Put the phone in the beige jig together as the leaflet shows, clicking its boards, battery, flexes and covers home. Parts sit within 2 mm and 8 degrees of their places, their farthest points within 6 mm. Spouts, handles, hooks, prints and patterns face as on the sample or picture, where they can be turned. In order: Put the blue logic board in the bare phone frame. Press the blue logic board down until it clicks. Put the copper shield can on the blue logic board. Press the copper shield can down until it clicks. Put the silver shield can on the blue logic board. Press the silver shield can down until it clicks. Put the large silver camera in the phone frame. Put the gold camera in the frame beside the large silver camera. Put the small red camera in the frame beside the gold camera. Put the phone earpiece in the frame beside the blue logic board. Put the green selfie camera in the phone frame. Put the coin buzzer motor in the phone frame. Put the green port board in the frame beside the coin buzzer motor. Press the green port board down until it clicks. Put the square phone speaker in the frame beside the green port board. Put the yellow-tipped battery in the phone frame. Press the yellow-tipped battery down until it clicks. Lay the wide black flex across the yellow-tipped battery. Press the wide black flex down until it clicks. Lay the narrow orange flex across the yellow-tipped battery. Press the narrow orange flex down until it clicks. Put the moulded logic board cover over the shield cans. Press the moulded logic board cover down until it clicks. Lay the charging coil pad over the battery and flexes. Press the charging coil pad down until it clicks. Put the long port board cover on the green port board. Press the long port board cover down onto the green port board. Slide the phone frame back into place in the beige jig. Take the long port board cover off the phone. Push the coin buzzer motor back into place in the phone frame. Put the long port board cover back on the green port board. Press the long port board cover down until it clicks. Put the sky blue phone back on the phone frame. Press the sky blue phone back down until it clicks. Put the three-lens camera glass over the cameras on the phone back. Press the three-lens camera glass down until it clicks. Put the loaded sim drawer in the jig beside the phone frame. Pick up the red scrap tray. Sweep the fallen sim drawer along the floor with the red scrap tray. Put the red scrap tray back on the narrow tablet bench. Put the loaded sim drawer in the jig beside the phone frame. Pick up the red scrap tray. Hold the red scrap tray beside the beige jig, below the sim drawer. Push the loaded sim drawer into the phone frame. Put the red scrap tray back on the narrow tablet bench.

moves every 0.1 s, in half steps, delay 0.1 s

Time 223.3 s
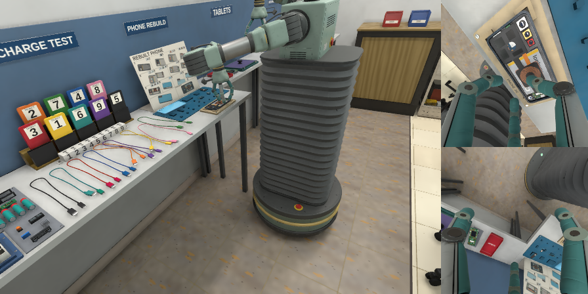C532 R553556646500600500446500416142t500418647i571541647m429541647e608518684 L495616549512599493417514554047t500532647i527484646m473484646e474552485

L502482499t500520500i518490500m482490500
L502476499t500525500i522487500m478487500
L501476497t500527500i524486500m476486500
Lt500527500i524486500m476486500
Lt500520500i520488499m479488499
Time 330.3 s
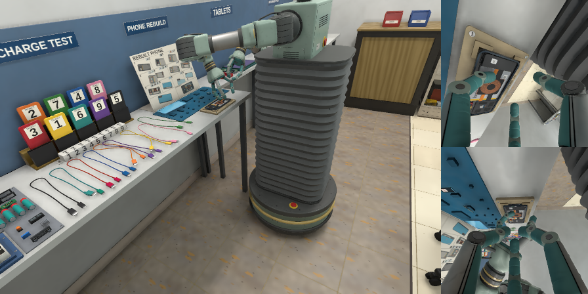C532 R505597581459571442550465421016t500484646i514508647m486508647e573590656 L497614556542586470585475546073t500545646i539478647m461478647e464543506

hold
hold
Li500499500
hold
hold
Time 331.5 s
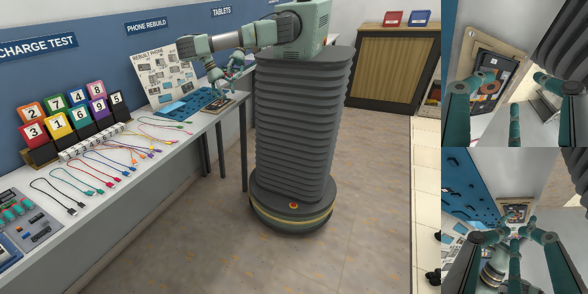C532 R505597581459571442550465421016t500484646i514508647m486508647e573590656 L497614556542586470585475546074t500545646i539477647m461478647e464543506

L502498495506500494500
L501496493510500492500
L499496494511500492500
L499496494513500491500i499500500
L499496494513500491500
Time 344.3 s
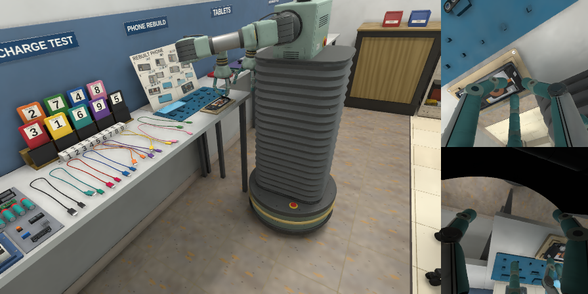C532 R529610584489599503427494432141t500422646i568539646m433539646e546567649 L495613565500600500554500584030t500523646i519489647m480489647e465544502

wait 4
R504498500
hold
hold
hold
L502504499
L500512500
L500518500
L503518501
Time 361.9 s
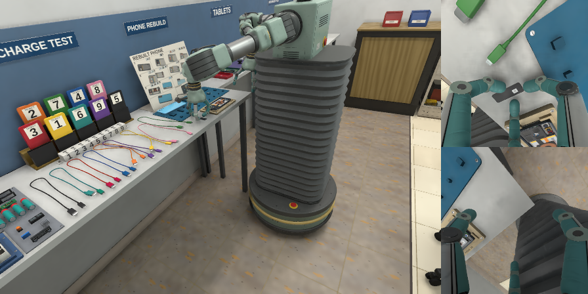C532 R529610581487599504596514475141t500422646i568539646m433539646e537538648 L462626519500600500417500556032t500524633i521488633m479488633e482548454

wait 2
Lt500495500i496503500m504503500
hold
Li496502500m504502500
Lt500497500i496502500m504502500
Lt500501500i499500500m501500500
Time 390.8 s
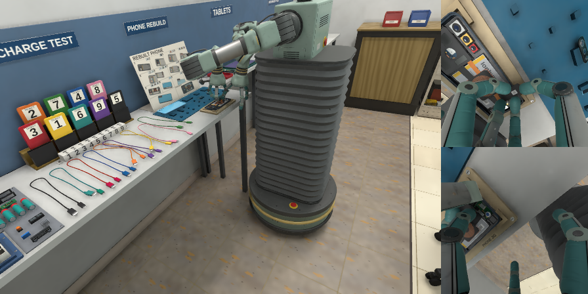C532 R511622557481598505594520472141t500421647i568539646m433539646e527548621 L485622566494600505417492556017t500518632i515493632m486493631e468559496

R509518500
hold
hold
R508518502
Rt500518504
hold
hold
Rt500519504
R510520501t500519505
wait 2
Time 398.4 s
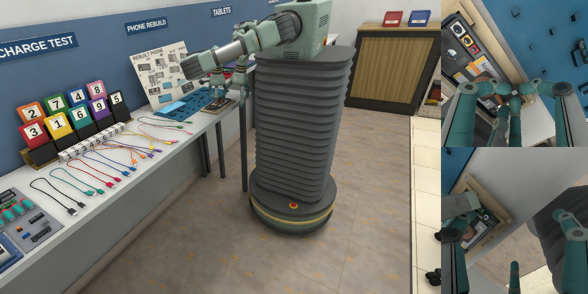C532 R512621559485599504595515472141t500421646i568539646m433539646e527547624 L485622565494600504417492556017t500518632i514493632m485494632e468559496

R503504501
hold
R503506501t500503501
R503506501
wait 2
R503506501
R504508500
Rt500504502
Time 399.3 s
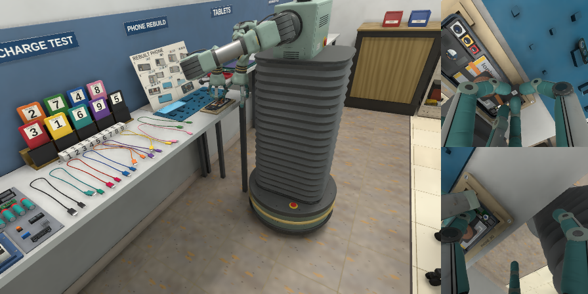C532 R513621558485599505595516472141t500421646i568539646m433539646e527547624 L485622565494600504417492556017t500518632i514493632m485494632e468559496

R505508502
R504508503t500505502
Rt500506502
Rt500507502
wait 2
R503508501t500507502
hold
R504510500t500508503
hold
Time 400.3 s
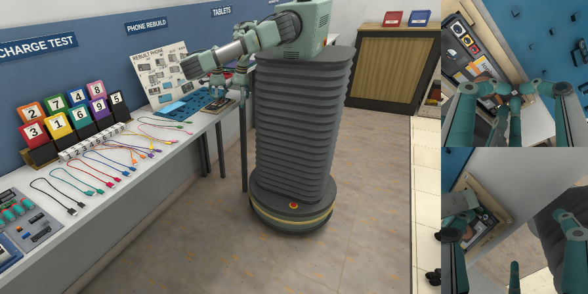C532 R513621558484599505594517472141t500421646i568539646m433539646e527547623 L485622565494600505417492556017t500518632i514493632m485494632e468559496

hold
hold
R504510503t500509503
hold
R505512502t500510503
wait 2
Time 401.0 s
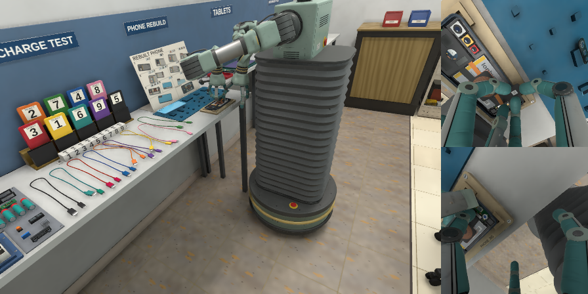C532 R513622558483598505594518472142t500420646i568539646m433539646e527547623 L485622565494600505417492556017t500518632i514493632m485494631e468559496

Rt500511503
hold
hold
R505512502t500512503
hold
R505514502t500512504
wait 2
R505514502t500513504
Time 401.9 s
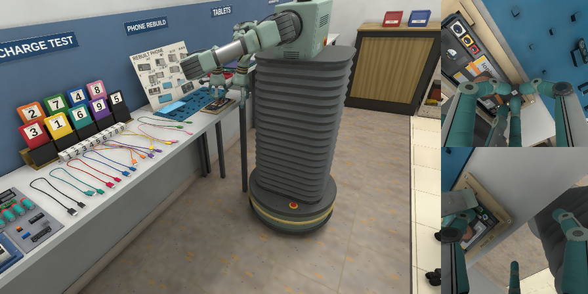C532 R513622558482598505594519472141t500421646i568539646m433539646e527548623 L485622565494600505417492556017t500518632i514493632m485494631e468559496

hold
R507516501
Rt500514504
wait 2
R505516502t500515504
hold
R507518501
R507518501t500515504
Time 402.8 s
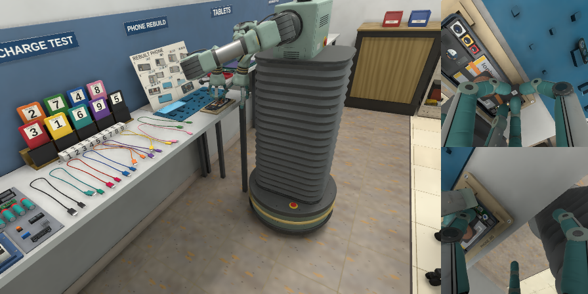C532 R512622558481598505594520471141t500421646i568539646m433539646e527548623 L485622565494600505417492556017t500518632i514493632m485494631e468559496

Rt500516504
hold
hold
R507518501
Rt500517504
R507520501
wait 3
Rt500518505
R507520501
R509522500
hold
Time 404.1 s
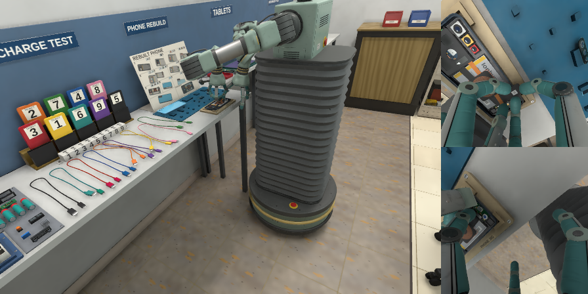C532 R512622558480598505594521471141t500421646i568539646m433539646e527548622 L485622565494600505417492556017t500518632i514493632m485494631e468559496

Rt500519505
Rt500520505
hold
Rt500521505
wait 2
Rt500522505
R508522502
R510524501
Rt500522505
R510524501t500523505
hold
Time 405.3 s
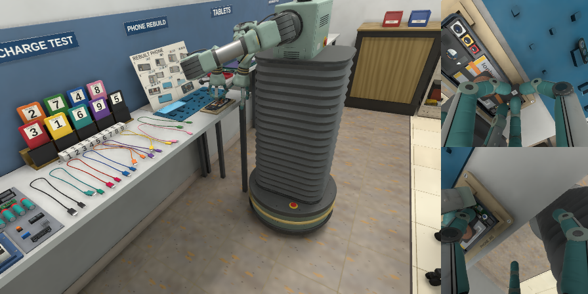C532 R512623558479598505593522471142t500420646i568539646m433539646e527548622 L485622565494600505417492556017t500518632i514493632m485494631e468559496

hold
R508520502t500524505
R508516502
R505512502
R505508502t500524505
R506504503t500523505
R506502503t500522505
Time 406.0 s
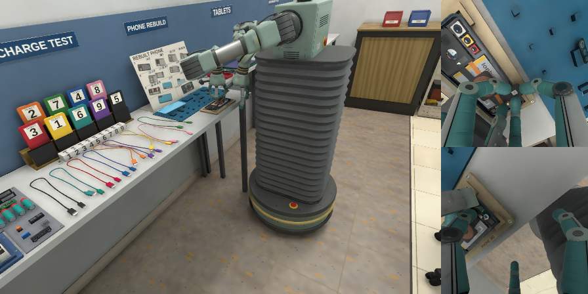C532 R512622558480598505594521471140t500423647i568539646m433539646e527548622 L485622565494600505417492556017t500518632i514493632m485494631e468559496

R508500502
R508500502t500519504
R508498502t500517503
R508498502t500515502
R510494501t500513502
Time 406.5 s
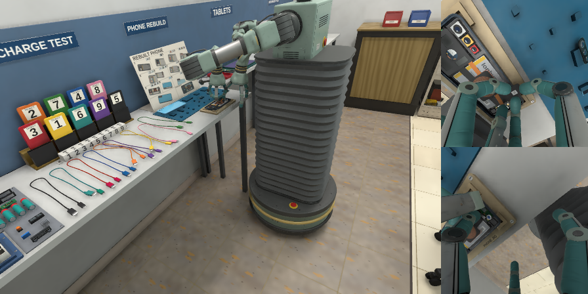C532 R511620559483598505594518472136t500428649i568539646m433539646e527546623 L485622565494600504417492556017t500518632i514493632m485494631e468559496

R511492499t500511501
R514492497t500509501
R518492490t500503500
R522488486t500488498
R526486481t500485497
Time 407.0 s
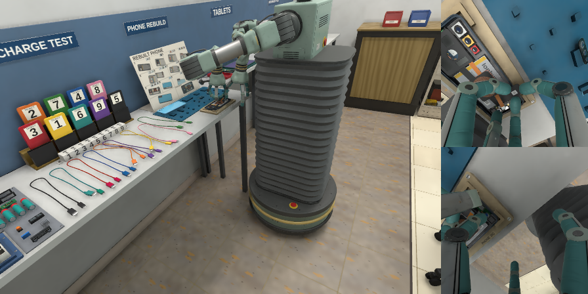C532 R513619558486599504595515472130t500438650i568539646m433539646e527546623 L485622565493600504417492556017t500517632i514493632m485494632e468558496

R524488482t500488497
R522490486t500494498
hold
hold
hold
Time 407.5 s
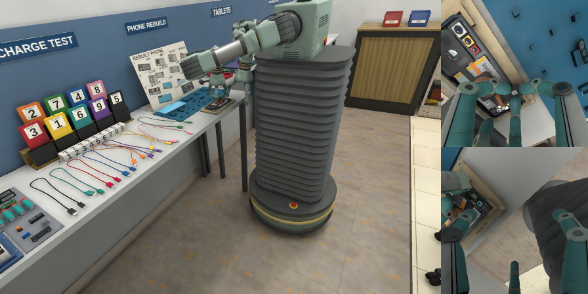C532 R518617554487599504595514472140t500423647i568539646m433539646e526545620 L485622565493600504417492556017t500517632i514493632m485493632e468558496

R503498501
L501498502500504500500
L502496504500510500500
L500496504500512500500
L501496506501514502500
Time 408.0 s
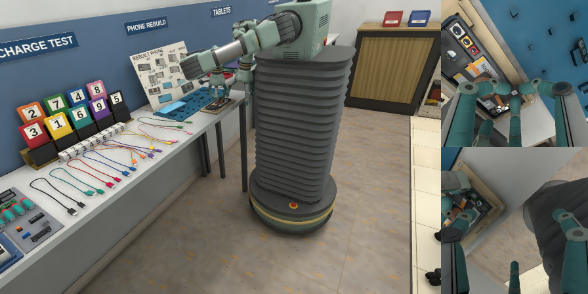C532 R518617554487599504595514472140t500422647i568539646m433539646e526545620 L485622565494600505419492558017t500517632i514493632m485493632e468558496

L500498504501514502500
L500498504501512502500
L499498503500508500500
L498496501
hold
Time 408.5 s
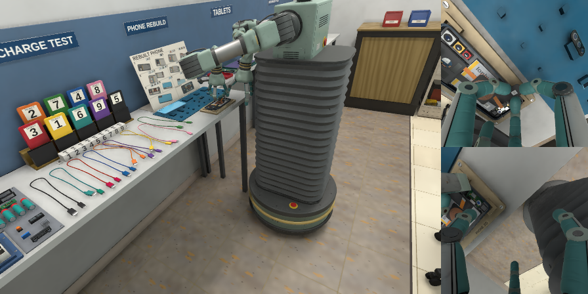C532 R518617554487599504595514472140t500422647i568539646m433539646e526545620 L484622566494600506425492565017t500517632i514493632m485493632e468557497

hold
L502498499
hold
hold
hold
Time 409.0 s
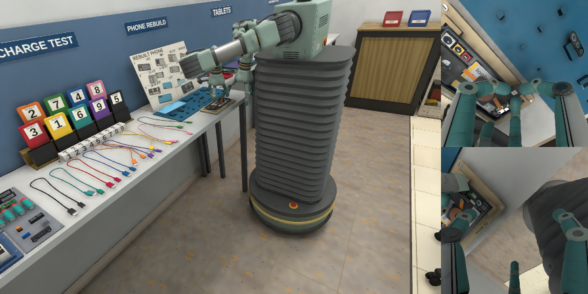C532 R518617554487599504595514472140t500422647i568539646m433539646e526545620 L484622566494600506425492566017t500517632i514493632m485493632e468557496

hold
L501498502501500502500
L499496503502500504500
L497496504
L496496505502500504500
L494496506503500505500
L496496505
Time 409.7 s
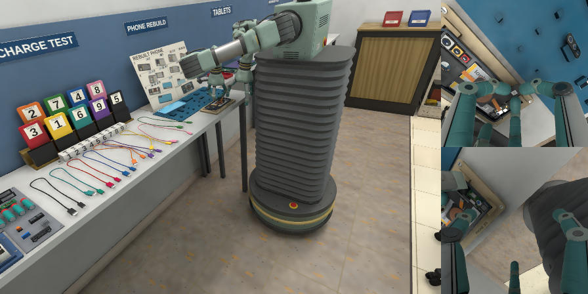C532 R518617554487599504595514472140t500422647i568539646m433539646e526545620 L483622567492599507425489565017t500517632i514493632m485493632e468557496

L496496505505500504500
L495496503
L495496503504500503500
L496496500
L498496496501498502500
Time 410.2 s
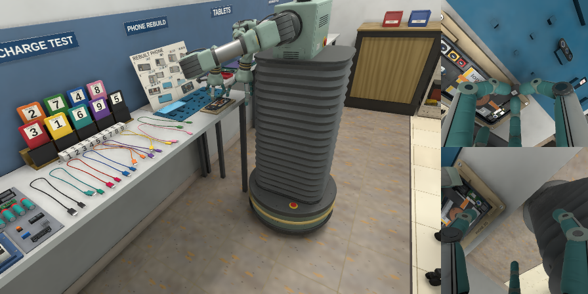C532 R518617554487599504595514472140t500422647i568539646m433539646e526545620 L481622568489599510425486565017t500517632i514493632m485493632e468557495

L499496494
L499498494501498502500
hold
hold
hold
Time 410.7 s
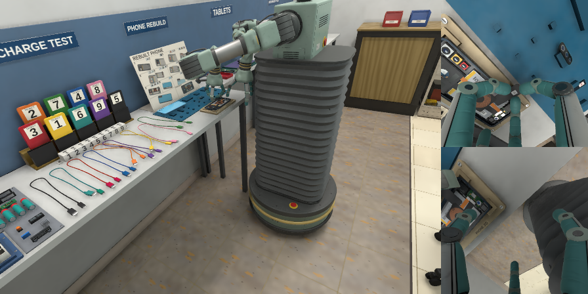C532 R518617554487599504595514472140t500422647i568539646m433539646e526545620 L480622567488599510425485564017t500517632i514493632m485493632e468557494

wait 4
L503496501499498498500
L502496499500496496500
L502496499500496496500
L501498497500496496500
L504498498500496496500
L505498497500494496500
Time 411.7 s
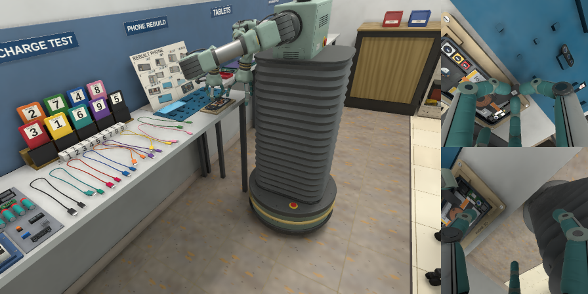C532 R518617554487599504595514472140t500422647i568539646m433539646e526545620 L480622566491599509422487562017t500517632i514493632m485493632e468557493

L505496497
L505496497499496498500
L505498497
L505498497497496499500
L505498497
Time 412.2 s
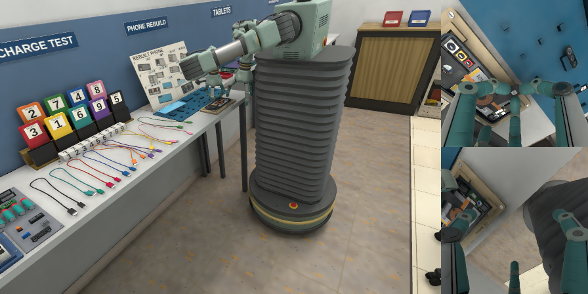C532 R518617554487599504595514472140t500422647i568539646m433539646e526545620 L480622566493599509420489559017t500517632i514493632m486493632e468558493

L507498496500498500500
L507498496502498499500
L507498496
hold
hold
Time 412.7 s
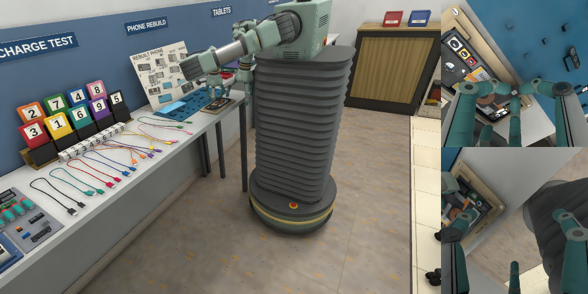C532 R518617554487599504595514472140t500422647i568539646m433539646e526545620 L481622565494599509419490558017t500517632i514493632m486493632e469558492

hold
hold
hold
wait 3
R496500497
R489502497 L504496500
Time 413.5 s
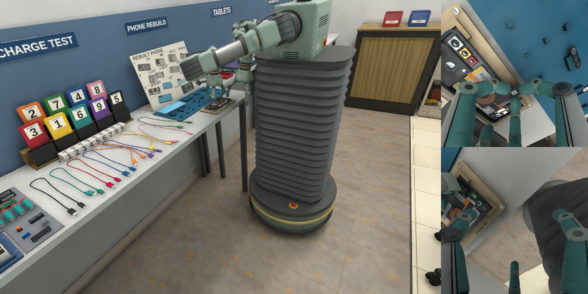C532 R518617554487599504595514472140t500422647i568539646m433539646e526545620 L481622565494599509419490558017t500517632i514493632m486493632e469558492

R481504494
R477506495 L504498500
R476508493
R476508493
R478506494
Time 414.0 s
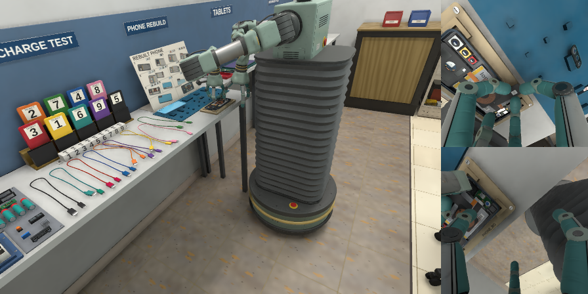C532 R513619553487599504595514472140t500422647i568539646m433539646e526546619 L482622565494599509419490558017t500517632i514493632m486493632e469558492

R482504496
hold
hold
R502498499
hold
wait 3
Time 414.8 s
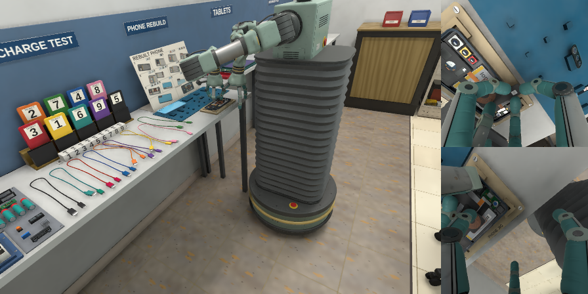C532 R509620552487599504595514472140t500422647i568539646m433539646e525547617 L482622565494599509419490558017t500517632i514493632m486493632e469558492

R501500502
R501504502
R501506502
R503506501
R503504501
R503504501
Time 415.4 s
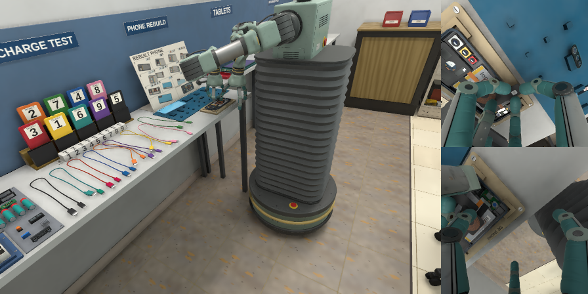C532 R509621552487599504595514472140t500422647i568539646m433539646e526548617 L482622565494599509419490558017t500517632i514493632m486493632e469558492

R504504500
hold
hold
R503502501
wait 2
R503504501t500502501
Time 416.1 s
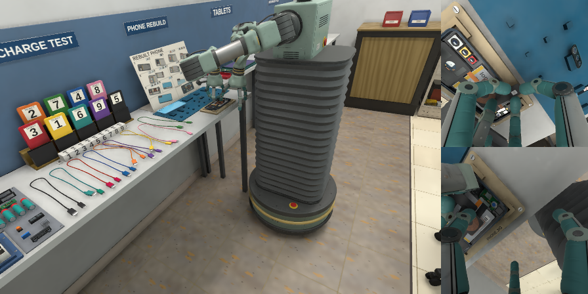C532 R509622552486599504595515472141t500421646i568539646m433539646e526548617 L482622565494599509419490558017t500517632i514493632m486493632e469558492

R504506500
R504510500
R505512502
Rt500504501
hold
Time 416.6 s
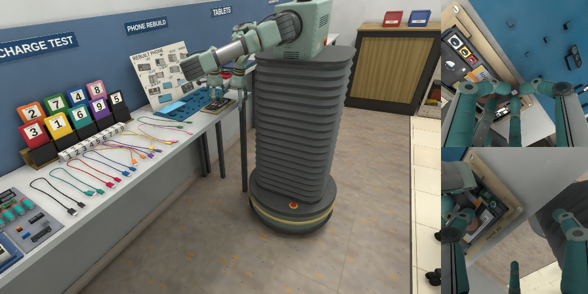C532 R510622552484599505595516472142t500420646i568539646m433539646e526548617 L482622565494599509419490558017t500518632i514493632m486493632e469558492

Rt500506502
hold
Rt500507502
Rt500507503
hold
Rt500508503
R504510500
hold
R506512499t500509503
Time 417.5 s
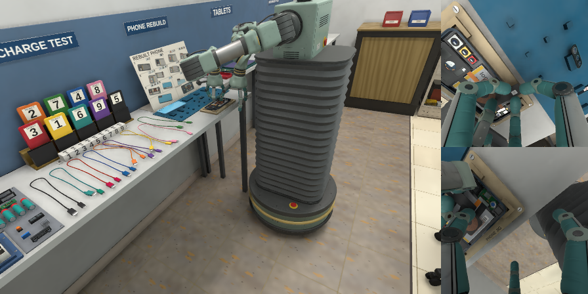C532 R509623552483598505594518472142t500420646i568539646m433539646e526548617 L482622565494599509419490558017t500518632i514493632m486493631e469558492

R507514501 L502496499
Rt500510503
hold
Rt500512503
hold
Rt500513503
Rt500513504
Rt500514504
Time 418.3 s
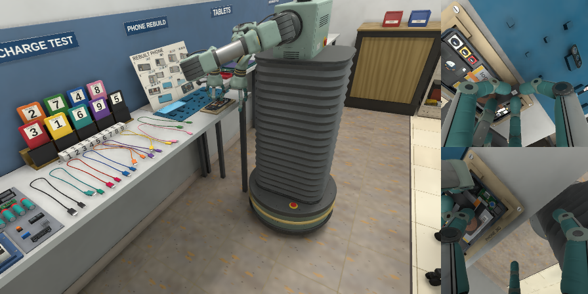C532 R510623552482598505594519472142t500419646i568539646m433539646e525549616 L482622565494599509419490558017t500518632i514493632m486494631e469558492

R507514501
R509516500t500515504
hold
R509516500t500516504
Rt500517504
Rt500518505
hold
Rt500519505
Rt500520505
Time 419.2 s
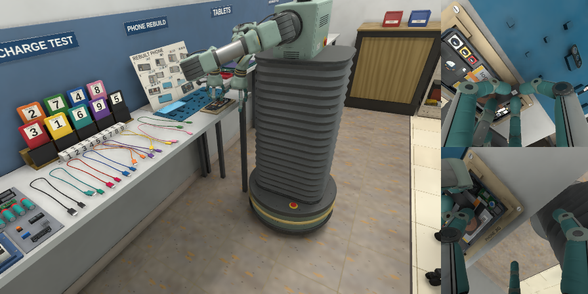C532 R510623552481598505594520471142t500419646i568539646m433539646e525549616 L482622565494599509419490558017t500518632i514493632m486494631e469558492

R509516500
R509518500t500521505
hold
R511520499t500522505
Rt500523505
hold
Rt500524505
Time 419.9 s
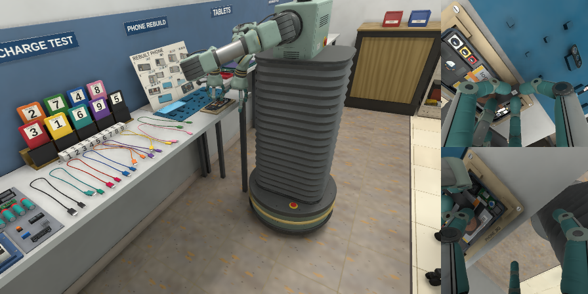C532 R510624552480598506593521471142t500419645i568539646m433539646e525549616 L482622565494599509419490558017t500518632i514493632m486494631e469558492

Rt500525505
hold
Rt500526505
R511520499t500527505
Rt500527506
R513522499t500527506
R513524499t500528505
hold
Rt500530506
Rt500531506
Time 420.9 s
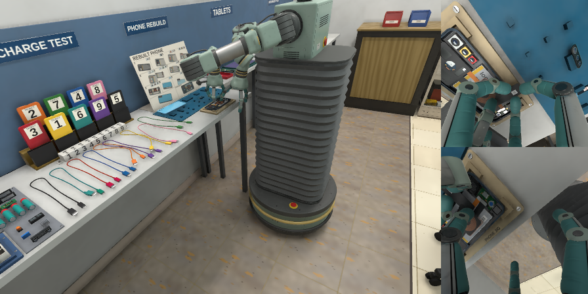C532 R510624552479598506593522471142t500419646i568539646m433539646e525549616 L482622565494599509419490558017t500518632i514493632m486494631e469558492

hold
Rt500532505
hold
R512524498t500533505
Rt500533505
R515526499t500533505
R515528499
Rt500534505
Rt500534505
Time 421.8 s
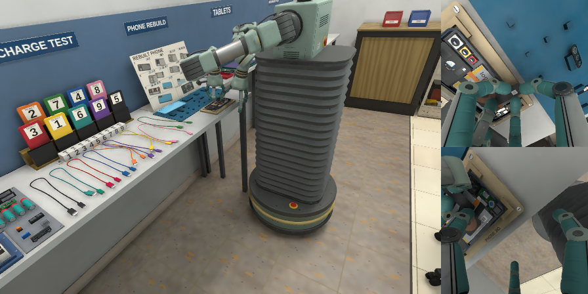C532 R510624552478597506593523471142t500419646i568539646m433539646e525549615 L482622565494599509419490558017t500518632i514493632m486494631e469558492

hold
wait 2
R515528499
R515530499
hold
Rt500534506
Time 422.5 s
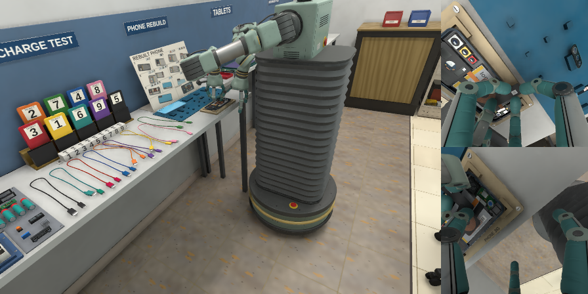C532 R510625551477597506593524471142t500418645i568539646m433539646e525549615 L482622565494599509419490558017t500518632i514493632m486494631e469558492

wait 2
R512524500
R512518500
R510514501t500534506
R507510501
R505508502
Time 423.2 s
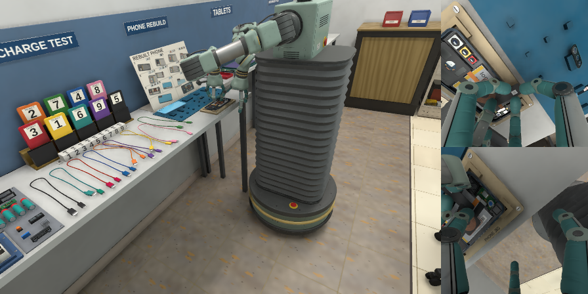C532 R510624551478597506593523471142t500418645i568539646m433539646e525549615 L482622565494599509419490558017t500518632i514493632m486494631e469558492

R505504502
R508502502
R508502502t500527504
R510500501
R509498500t500523503
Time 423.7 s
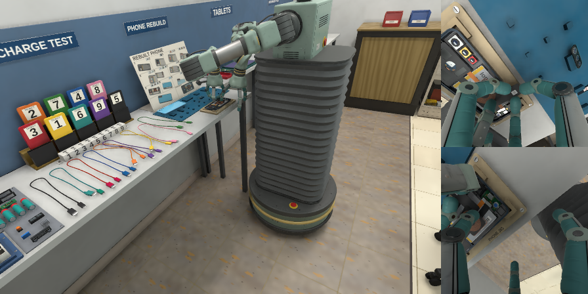C532 R508622552481598505594519472137t500427648i568539646m433539646e525548616 L482622565494599509419490558017t500517632i514493632m485493631e469558492

R509494500t500520502
R507494501t500516502
R507492501t500510501
R507492501t500504500
Rt500499500
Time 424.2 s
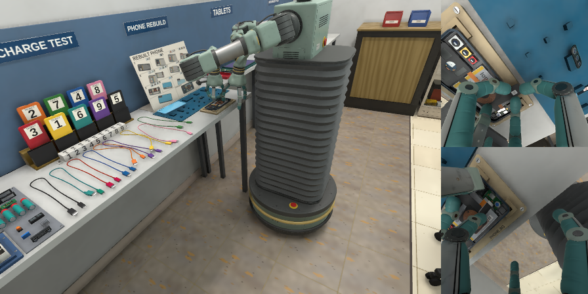C532 R509620552484599505595516472129t500439650i568539646m433539646e525547617 L482622565494599509419490558017t500517632i514493632m485493632e469558492

R503496501t500494499
Rt500489498
R503496501t500487497
Rt500488497
Rt500492498
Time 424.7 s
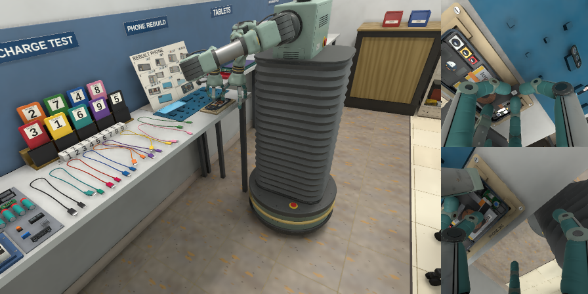C532 R509620552487599504595514472135t500430649i568539646m433539646e525546617 L482622565494599509419490558017t500517632i514493632m485493632e469558492

hold
hold
hold
L504498500499500498500
L504498500497498499500
R504498500 L504498500496498500500
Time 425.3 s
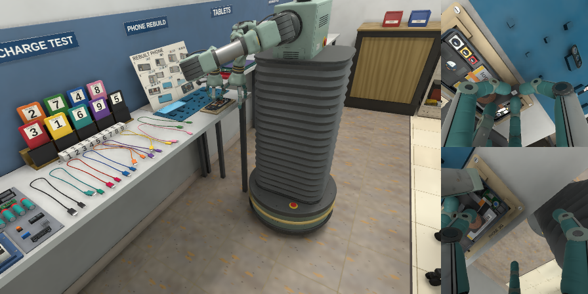C532 R509620552487599504595514472140t500422647i568539646m433539646e525546618 L482622565494599509419490558017t500517632i514493632m486493632e469558492

R506498499 L506498499
R508498498 L508498498496500502500
L509496495
L509498495
L507498496498498501500
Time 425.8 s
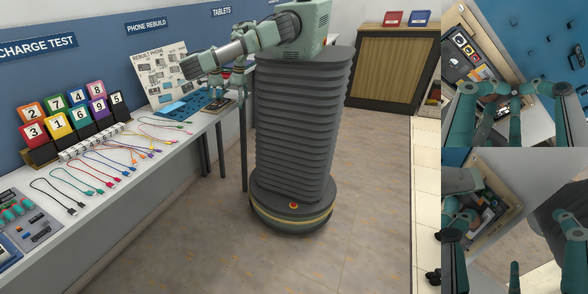C532 R510620552487599504595514472140t500422647i568539646m433539646e525546617 L483622564493600506419491557017t500517632i514493632m486493632e468558493

L507498496
hold
hold
hold
hold
